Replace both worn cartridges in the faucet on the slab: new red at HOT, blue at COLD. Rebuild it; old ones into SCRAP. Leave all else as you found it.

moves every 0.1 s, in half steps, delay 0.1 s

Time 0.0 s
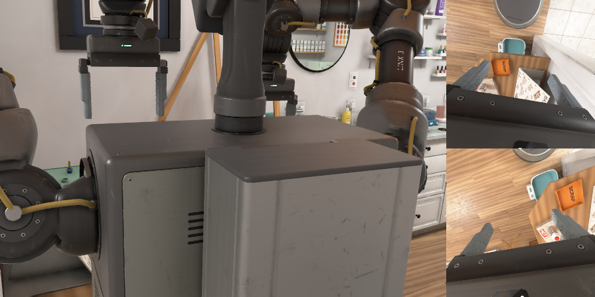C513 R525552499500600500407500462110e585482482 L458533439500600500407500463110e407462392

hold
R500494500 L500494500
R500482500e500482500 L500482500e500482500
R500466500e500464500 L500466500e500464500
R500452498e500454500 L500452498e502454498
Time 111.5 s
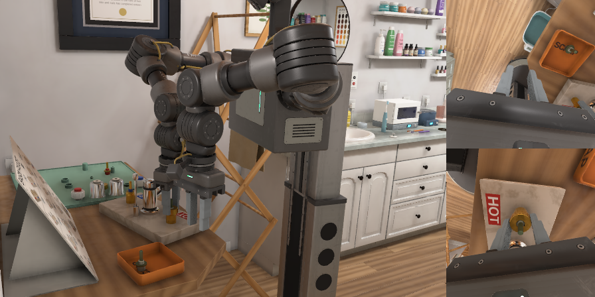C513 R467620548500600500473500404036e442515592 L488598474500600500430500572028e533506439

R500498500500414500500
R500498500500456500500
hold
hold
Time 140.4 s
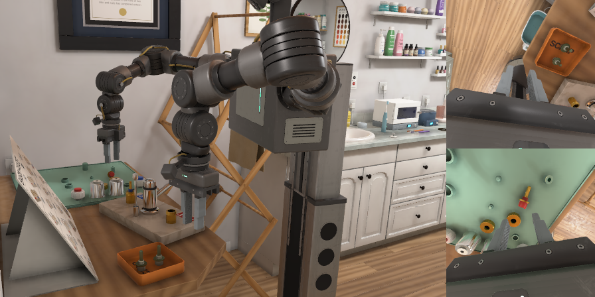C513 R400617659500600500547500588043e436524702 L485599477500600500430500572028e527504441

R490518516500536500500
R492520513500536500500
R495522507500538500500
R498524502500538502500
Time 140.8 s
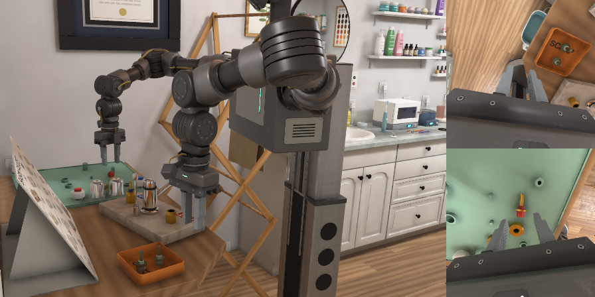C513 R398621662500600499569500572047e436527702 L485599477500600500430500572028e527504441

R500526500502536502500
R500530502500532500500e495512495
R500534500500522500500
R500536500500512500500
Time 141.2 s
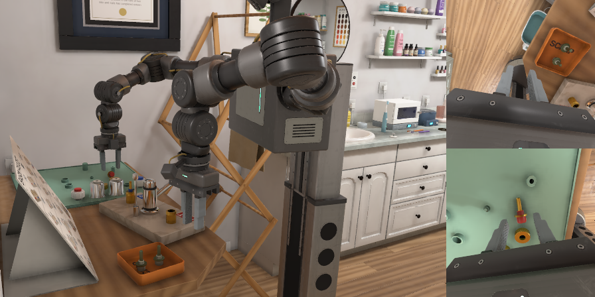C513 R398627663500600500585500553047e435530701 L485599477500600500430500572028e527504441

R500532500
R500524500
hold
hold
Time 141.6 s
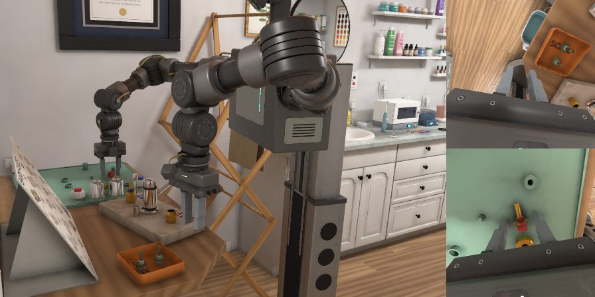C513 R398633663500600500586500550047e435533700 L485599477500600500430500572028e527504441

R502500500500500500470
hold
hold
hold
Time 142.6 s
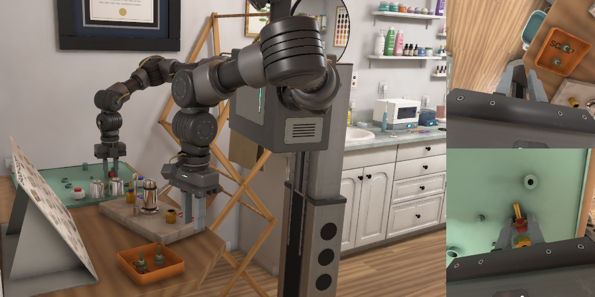C513 R398633663500600500586500550026e435533700 L485599477500600500430500572028e527504441

R496454503500512500500
R493448505500524500500
R473452521500532500500
R452466539500534500500
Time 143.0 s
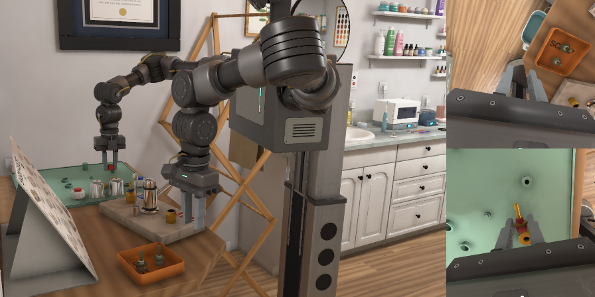C513 R396623664500600500592500540026e436528702 L486599477500600500430500572028e527504441

R436486551500536500500
R430504554502536500500
R446528543502536500500
R466544528502534502500
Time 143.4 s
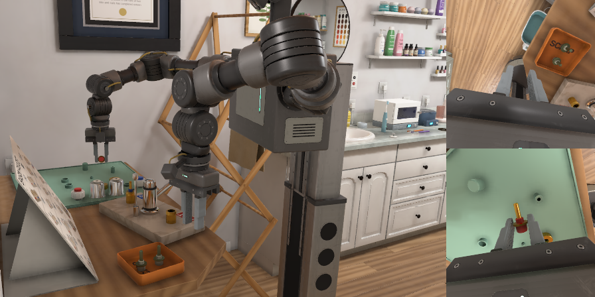C513 R383621674501600500599499515026e433530698 L485599477500600500430500572028e527504441

R484550515500524502500
R495542505500516502500
R500532502
R500520500
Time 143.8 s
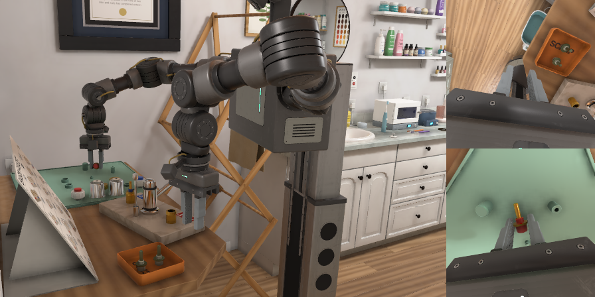C513 R380631677500600500600500498026e432536695 L485599477500600500430500572028e527504441

hold
hold
hold
R502500500
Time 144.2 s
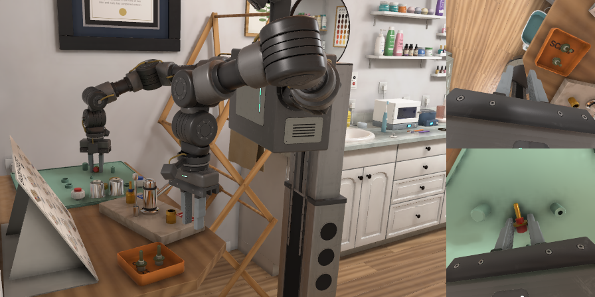C513 R380633677500600500600500498026e432537695 L485599477500600500430500572028e527504441

R502500500500500500521
hold
hold
hold
R500496500500500500495
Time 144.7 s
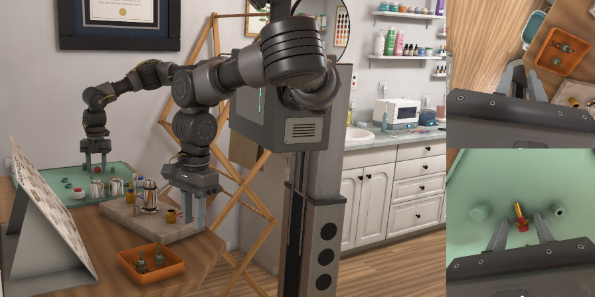C513 R380633677500600500600500498047e432537695 L485599477500600500430500572028e527504441

R500476500e501480504
R500454500498500500490e502468512
R500444498492500499500
R502448498484500499497
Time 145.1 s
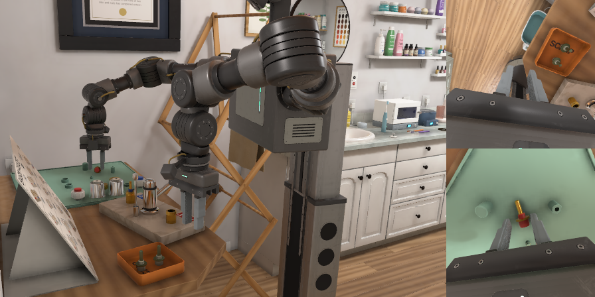C513 R380627676499600499600501498037e433532697 L485599477500600500430500572028e527504441

R501454496476500500500
R499464496468500501497
R498470502464500500500
R500474510464498500500
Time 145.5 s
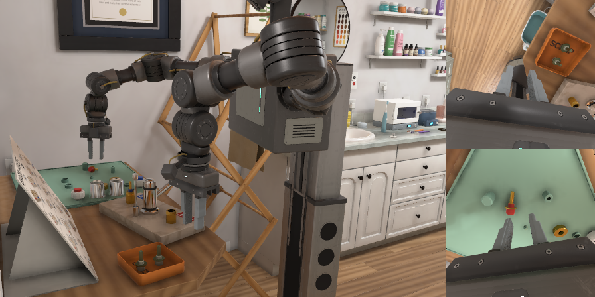C513 R380618676499598480600500498031e438530705 L485599477500600500430500572028e527504441

R501482516464498500500
R502490522464500500495
R502494526464500500500
R500496526464500500500
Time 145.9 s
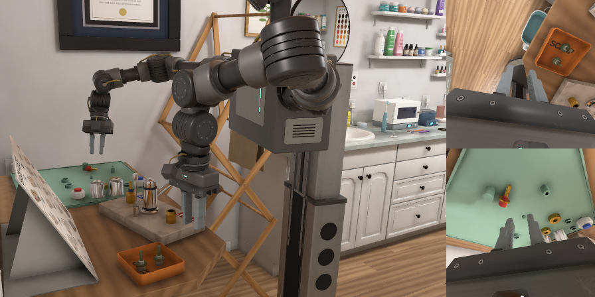C513 R380614679500589455600500499026e441532709 L486599477500600500430500572028e527504441

R500498524464500500500
R500502522464500500500
R499512518466500502500
R500526510472498501500
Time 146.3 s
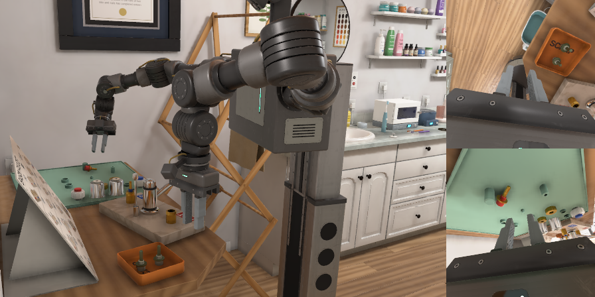C513 R380614685500575433600500499026e438539705 L485599477500600500430500572028e527504441

R502548500482498501500
R502564488
R501562482
R499550482
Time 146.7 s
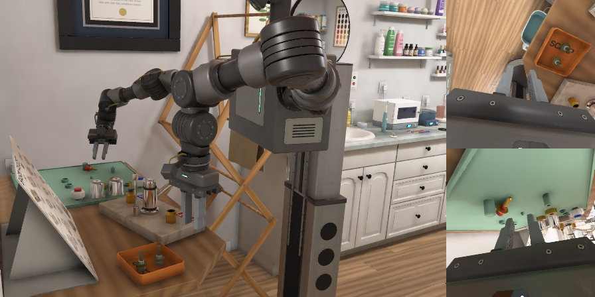C513 R381625684500567426600500501026e436550699 L485599477500600500430500572028e527504441

R500534488
R501524492
R501520494502502498475
hold
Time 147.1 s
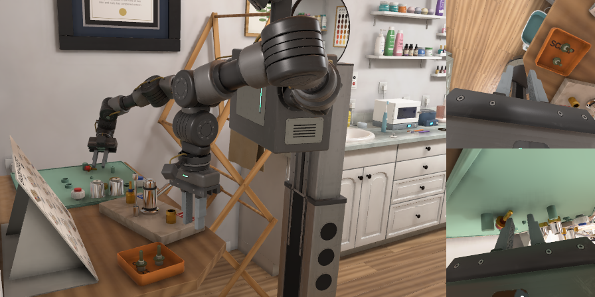C513 R381629682499566425600502500026e437554697 L486599477500600500430500572028e527504441

R497520496501500496500
R500520498
hold
hold
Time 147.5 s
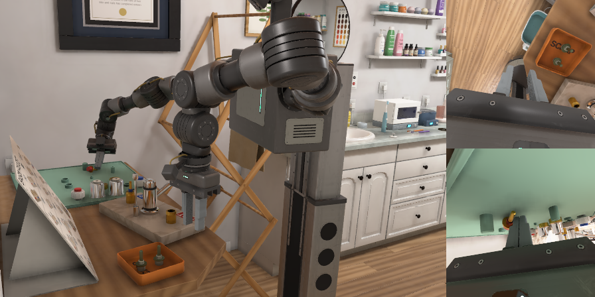C513 R380631681500566425600501500000e436555696 L486599477500600500430500572028e527504441

L500498502
hold
hold
R499504504
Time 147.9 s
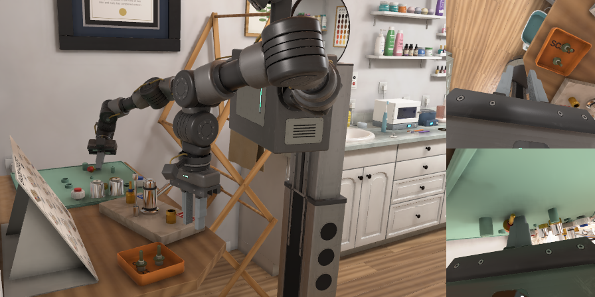C513 R381631681500566425600500500000e436555696 L486599477500600500430500572028e527504441

hold
hold
R499492506
R499480508502500500511
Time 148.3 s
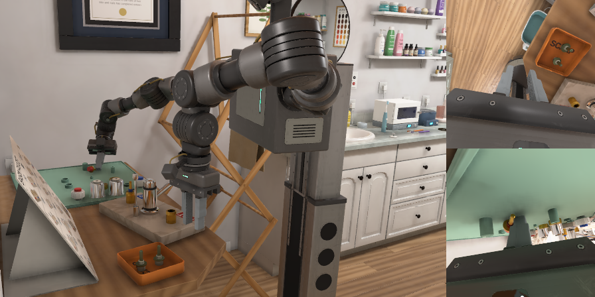C513 R381631681500566425600500500000e436555696 L486599477500600500430500572028e527504441

R499464508
R501458508500500500528
R501460508500500500500
R501470506
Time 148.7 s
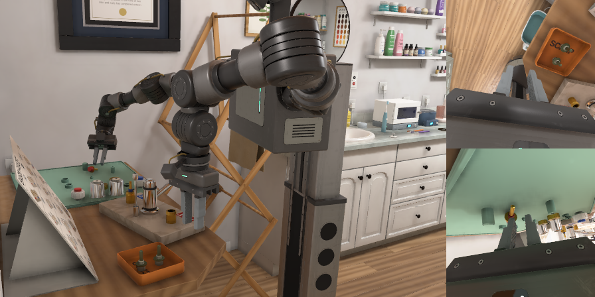C513 R380624683500567425600500500028e437548700 L486599477500600500430500572028e527504441

R498484502
R500494500
hold
hold
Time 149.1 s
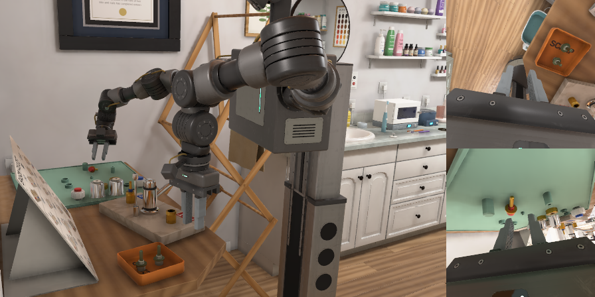C513 R380621684500567426600500500028e437546701 L486599477500600500430500572028e527504441

R496508499500514500500
R491516495500528500500
R493520497500532500500
R494516499500532500500
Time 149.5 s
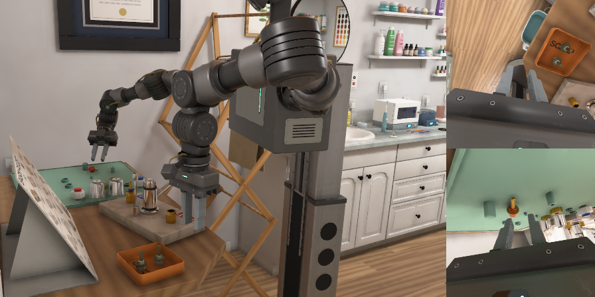C513 R379624683491567426599500487028e442549708 L486599477500600500430500572028e527504441

R492514501500532500500
R490514502500532502500
R489518498500524502500
R493524495
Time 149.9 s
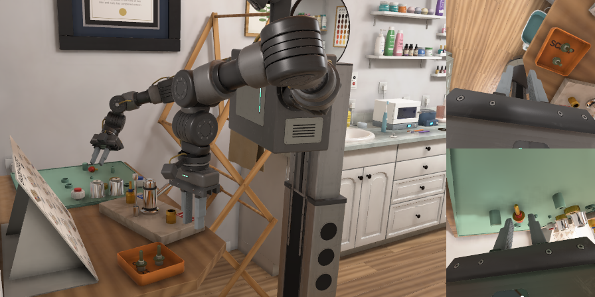C513 R378627683475567431594500466028e454556718 L486599477500600500430500572028e527504441

R495524495500504500500
R497520496
hold
R502504498
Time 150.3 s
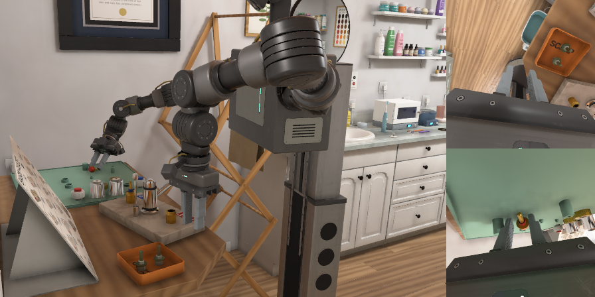C513 R377632682472567431593500463028e454558717 L485599477500600500430500572028e527504441

hold
R500500500500500500472
hold
hold
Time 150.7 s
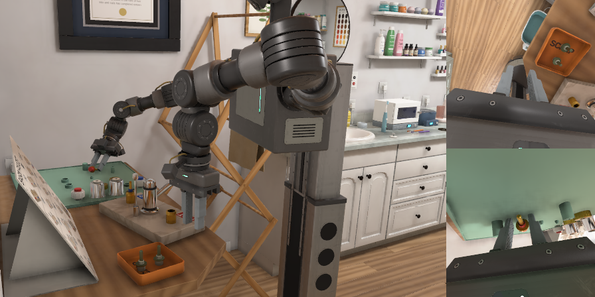C513 R377632682472567431593500463024e454558717 L486599477500600500430500572028e527504441

hold
hold
hold
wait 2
R500484500
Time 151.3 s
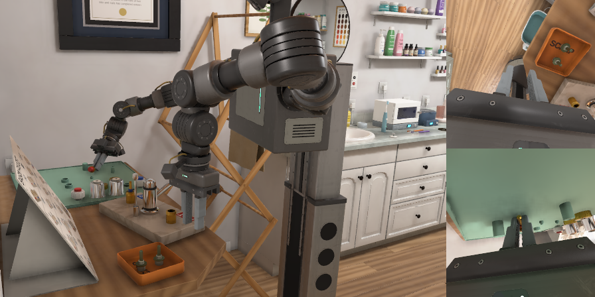C513 R377632682472567431593500463007e454558717 L486599477500600500430500572028e527504441

R500468498
R502456500502498500500
R504456499504494497500
R504466501513488496500
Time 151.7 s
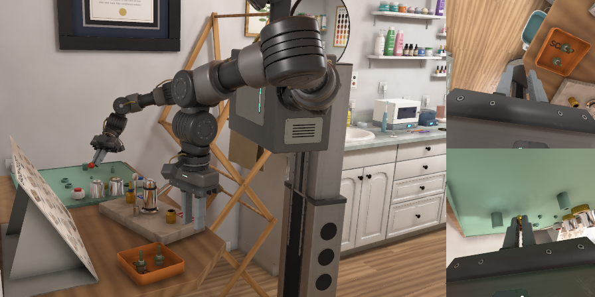C513 R377625682473568432593500463007e455554719 L486599477500600500430500572028e527504441

R504484501521480492500
R505490503527476491500
R505490503529474493500
R505490503529474493500
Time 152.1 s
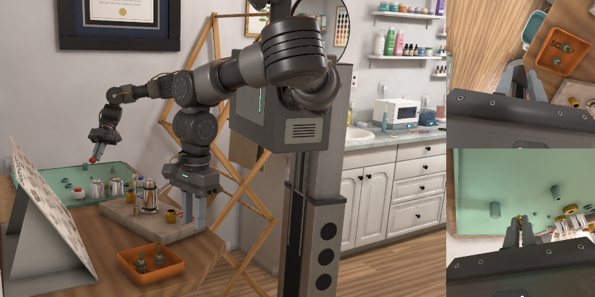C513 R378621683485579440597500477007e446547713 L485599477500600500430500572028e527504441

R505488505530476495500e462458466
R505488505530476497500e471458474
R505490505528476497500e475460474
R505490503528476499500e478466477
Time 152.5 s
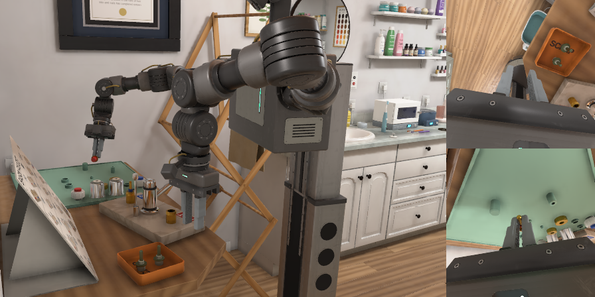C513 R379619684497590456600500495007e439539706 L486599477500600500430500572028e527504441

R503488504528476499500e482464479
R505488503529476501500e487468486
R504488501529476503500e492468489
R504488499529476505500e491466493
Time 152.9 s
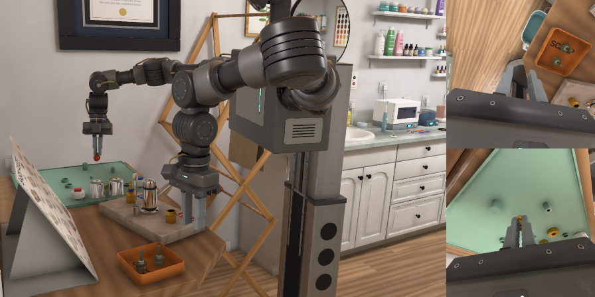C513 R380617684503597476599500512007e437532703 L486599477500600500430500572028e527504441

R504490499529476505500e490470491
R504490497527476506500e492470491
R505492495526476508500e498474490
R505494495526476510500
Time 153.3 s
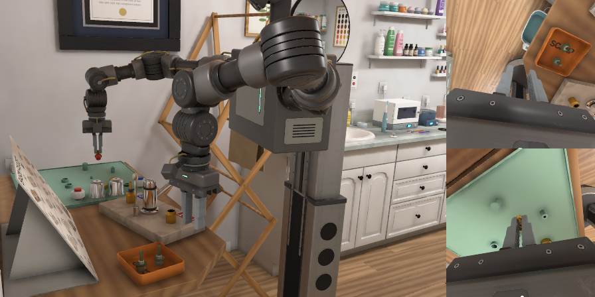C513 R380615684501600496596500529007e435526701 L486599477500600500430500572028e527504441

R506496497526476510500
R503496495526478510500
R501496494526478512500
R503496491525476514500
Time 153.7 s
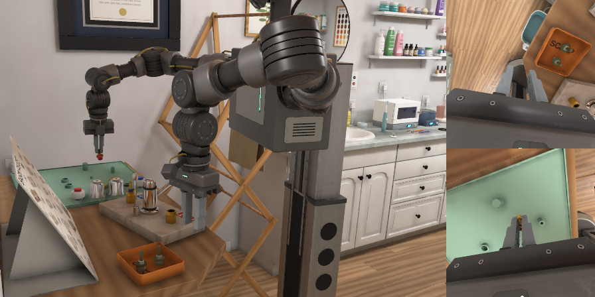C513 R381614683492599515589500545007e435524700 L486599477500600500430500572028e527503441

R503498493525476514500
R503498493523476516500
R503500491523476516500
R501500492521476517500
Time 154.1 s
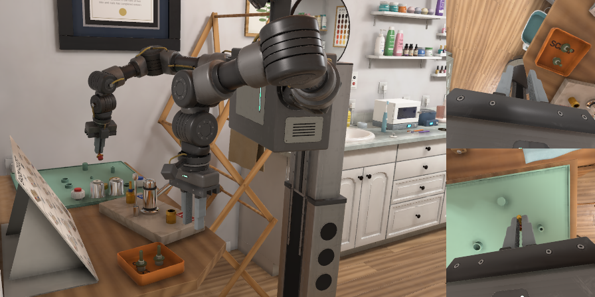C513 R382614682477593529580500560007e434523700 L486599477500600500430500572028e527503441

R499500492521476519500
R501502492521476519500
R501504492520476521500
R499504492518476521500
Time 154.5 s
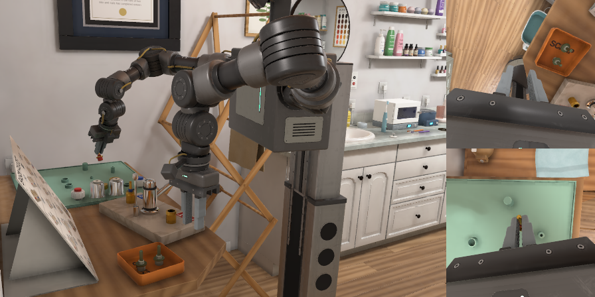C513 R382614680462585537569500572007e434524699 L486599477500600500430500572028e527503441

R499504492518476521500
R497506492516476524500
R497508492516476524500
R497506494514476524500
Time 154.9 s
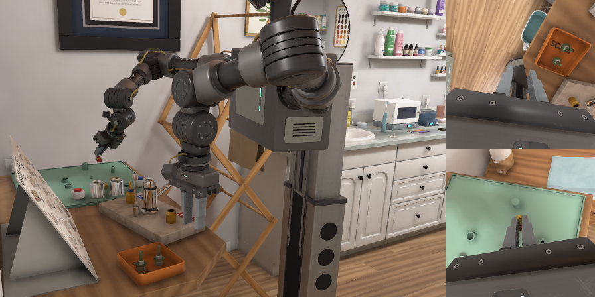C513 R381615678440570539554500584007e433528698 L486599477500600500430500572028e527503441

R497508494512476524500e512528520
R497516494510478523500e519534531
R499524496507482519500e524530533
R500530500504490512500e518522521
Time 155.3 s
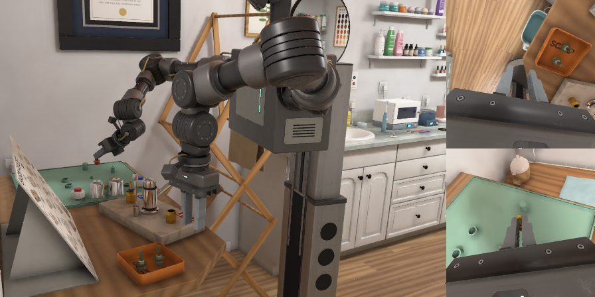C513 R380618677424556533540500592007e436534703 L486599477500600500430500572028e527504441

R500536500e510520511
R500524500e504510501
R500508498500500500500e500504500
hold
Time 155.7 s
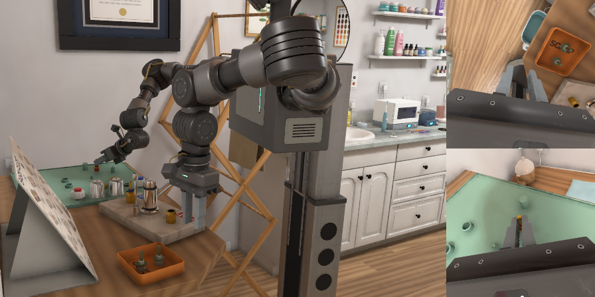C513 R380624677421553532537500593007e437537704 L486599477500600500430500572028e527504441

hold
hold
R500504500
R500510500
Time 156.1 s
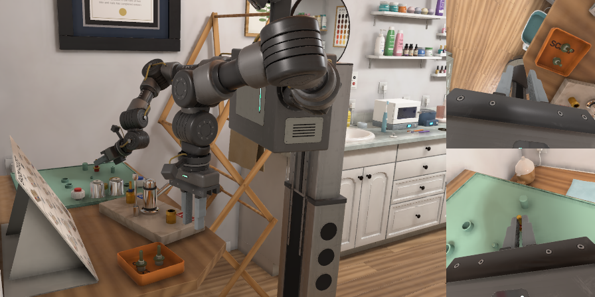C513 R380624677421553532537500593007e437537704 L486599477500600500430500572028e527504441

R500512500e500508502
R502510500e505510505
R502508500e503508506
R500500500e500498498
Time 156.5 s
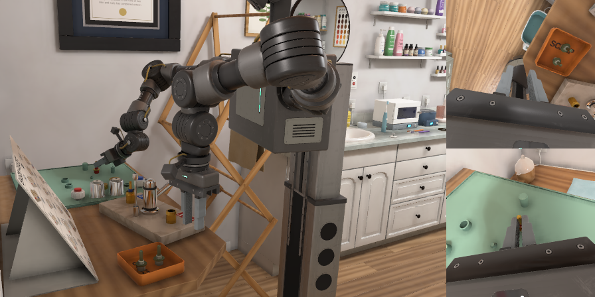C513 R380626677421552532538500593007e438539704 L486599477500600500430500572028e527504441

hold
R500500500
hold
hold
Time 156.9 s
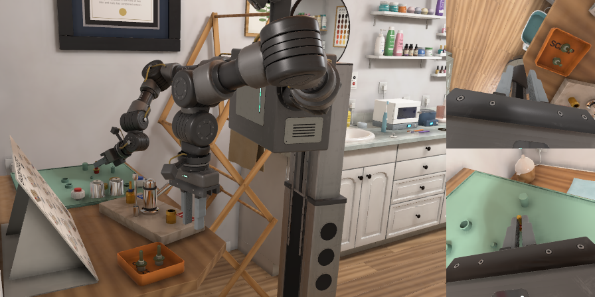C513 R380626677421553532537500593007e438539704 L485599477500600500430500572028e527504441

hold
R502500500500500500519
hold
hold
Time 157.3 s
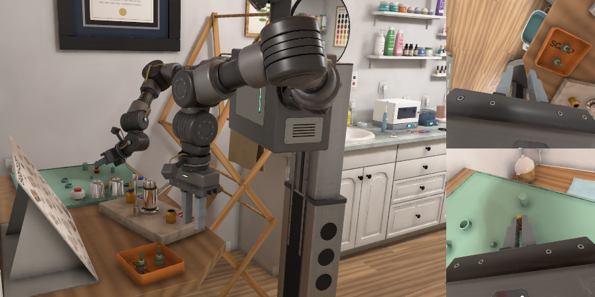C513 R380626677421553532537500593007e438539704 L486599477500600500430500572028e527504441

hold
hold
hold
R500496500
